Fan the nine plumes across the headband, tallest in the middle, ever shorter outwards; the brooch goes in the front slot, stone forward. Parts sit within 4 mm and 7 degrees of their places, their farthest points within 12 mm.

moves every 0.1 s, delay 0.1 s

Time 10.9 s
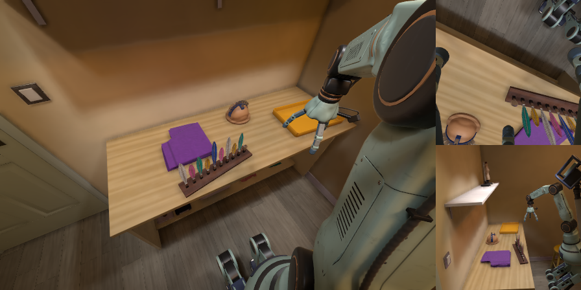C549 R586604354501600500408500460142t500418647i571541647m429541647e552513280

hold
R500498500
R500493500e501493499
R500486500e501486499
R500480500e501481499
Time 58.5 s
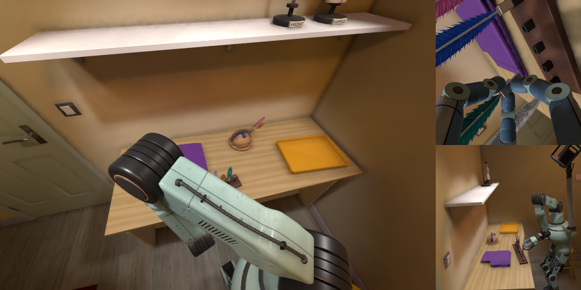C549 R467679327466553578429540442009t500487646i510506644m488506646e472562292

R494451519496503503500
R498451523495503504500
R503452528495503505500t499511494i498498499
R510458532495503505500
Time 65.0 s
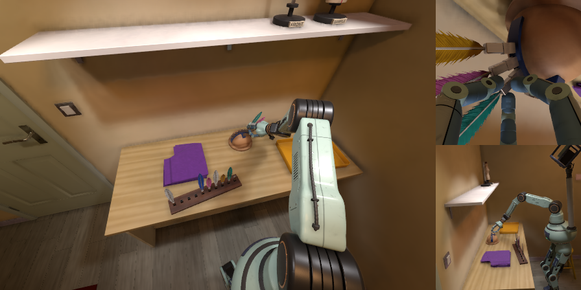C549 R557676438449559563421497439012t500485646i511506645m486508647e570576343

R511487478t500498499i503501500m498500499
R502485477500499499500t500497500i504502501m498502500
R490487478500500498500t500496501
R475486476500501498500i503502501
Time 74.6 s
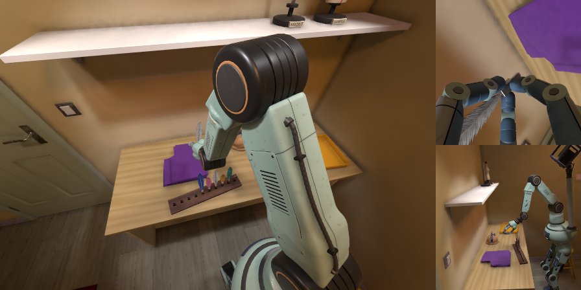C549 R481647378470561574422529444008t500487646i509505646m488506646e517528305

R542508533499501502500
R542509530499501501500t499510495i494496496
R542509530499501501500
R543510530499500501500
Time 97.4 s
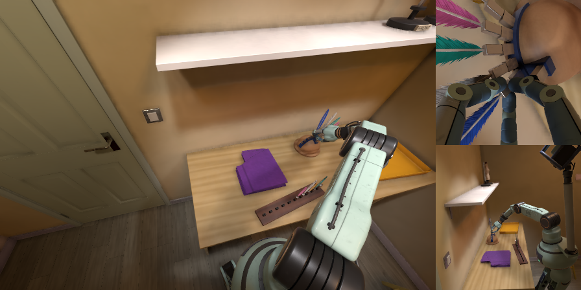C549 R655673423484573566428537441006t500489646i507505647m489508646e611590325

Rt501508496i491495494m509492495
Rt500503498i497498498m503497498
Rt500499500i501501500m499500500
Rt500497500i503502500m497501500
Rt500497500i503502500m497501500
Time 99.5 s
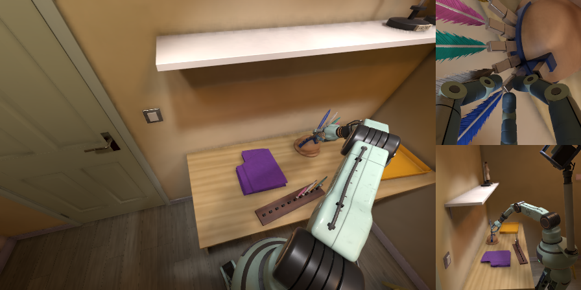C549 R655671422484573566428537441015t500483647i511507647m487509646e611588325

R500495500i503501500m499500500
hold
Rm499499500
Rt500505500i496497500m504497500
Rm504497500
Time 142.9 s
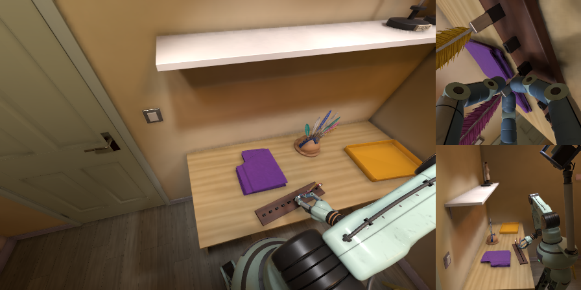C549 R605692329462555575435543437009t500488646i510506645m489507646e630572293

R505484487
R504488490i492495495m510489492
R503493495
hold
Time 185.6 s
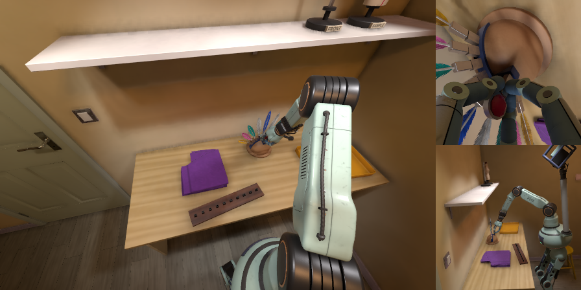C549 R575677413481590539432517429004t500486646i504502645m489507645e568555335

R500505499
hold
R500500500t500509495i496498497m510491493
Rt500510495i495497497m512490492
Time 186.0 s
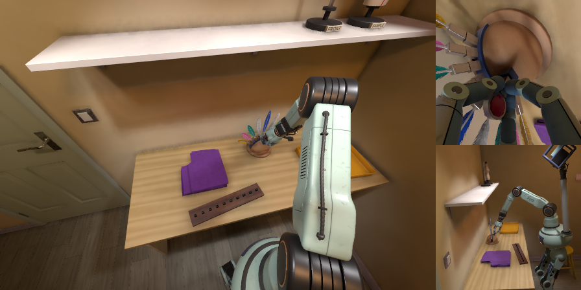C549 R576678413481590540432517429004t500486646i503502645m489506645e568556335

hold
hold
hold
hold
Rm512490492
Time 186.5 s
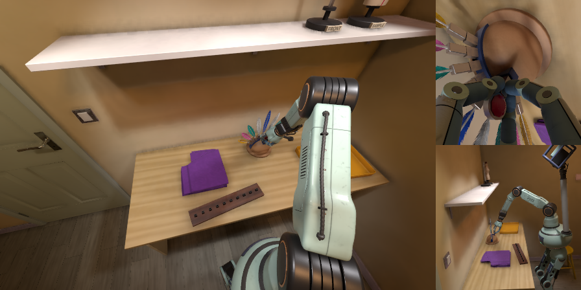C549 R576678413481590539432517429003t500487645i503502645m489507645e568556335

R499500499t500505498i498499499m506495497
R500500498t500499500i501500500m499500500
Rt500498500i502501500m498501500
Rt500496500i504503500m497502500
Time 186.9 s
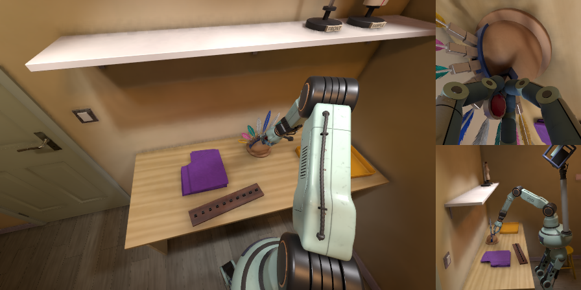C549 R575678413481590539432517429005t500485646i503502645m488507646e568556335

Ri504503500m497502499
Rm498502500
Ri509505501m499501501
Ri509505501m499500501
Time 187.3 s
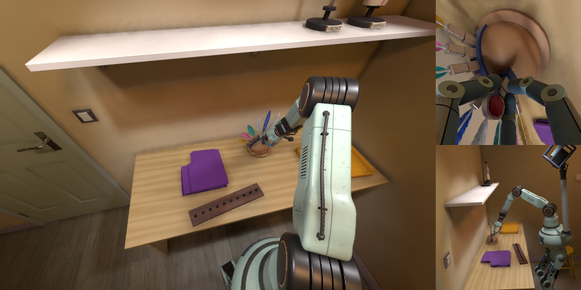C549 R575678413481590539432517429013t500482646i507504645m485509645e568556335

R500500499i508504502m499500501
R502500495
R504499489t500499501i502501501
R507495484m499500500
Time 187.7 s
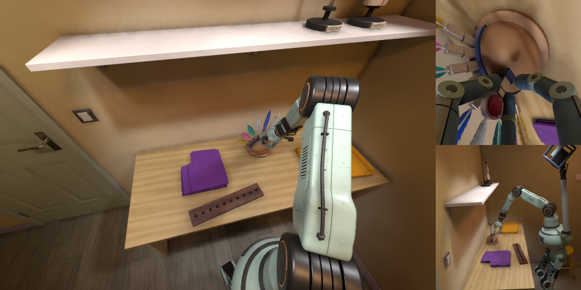C549 R576678412481590539432517429020t500482646i516509646m484509646e568555335

R510490479t500494500i506504500m494503500
R519486473t500490500i509505500m491505500
R528483468
R533483468i505503500
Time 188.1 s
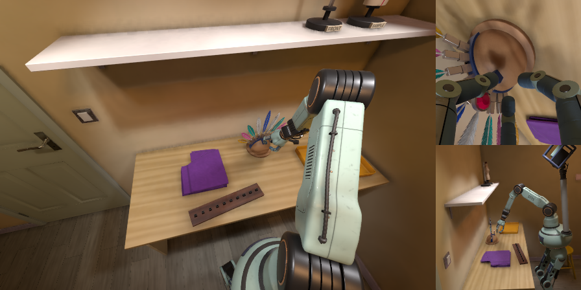C549 R581674403481590540432517429031t500476647i520512646m480512646e571549330

R532485471
R524489479
R516493487
R508497494
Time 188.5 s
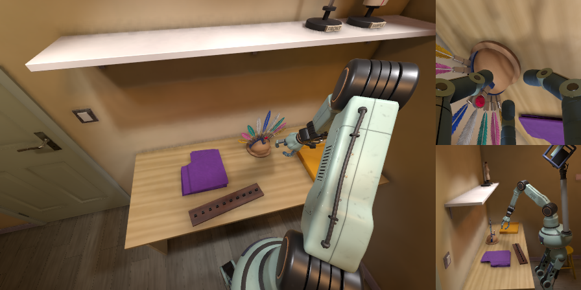C549 R593667391481590540432517429042t500471647i525514646m475514646e577542322

hold
R500500500
hold
hold
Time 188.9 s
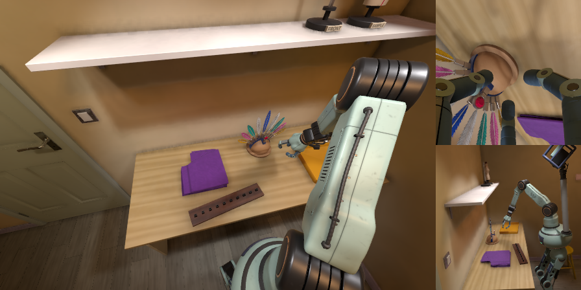C549 R596667389481590540432517429042t500471647i525515646m475514646e579541321

hold
hold
hold
hold
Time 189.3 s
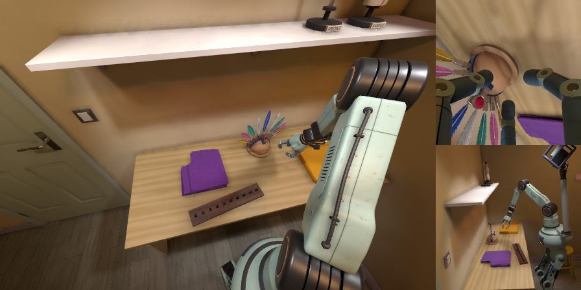C549 R596667389481590540432517429042t500471647i525515647m475514646e579541321

hold
hold
hold
hold
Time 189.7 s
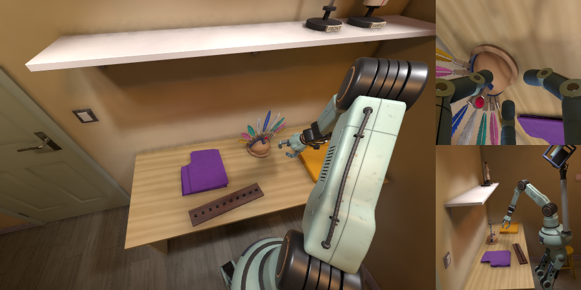C549 R596667389481590540432517429042t500471647i525515646m475514646e579541321

done
